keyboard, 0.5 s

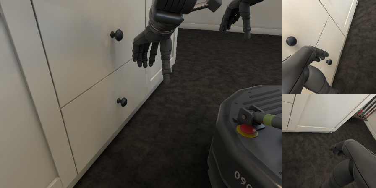R 317 161 699, 0 100 0, -34 0 94, 96, tips 15 -12 123, 21 106 124, 4 106 125, -13 107 122, -28 104 102. L 39 214 496, 0 100 0, 34 0 -94, 96, tips 15 12 123, 21 -106 124, 4 -106 125, -13 -107 122, -28 -104 102. Camera 568, -1 50 87, 100 2 0

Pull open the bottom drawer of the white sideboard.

R> f21 L> f21 w1
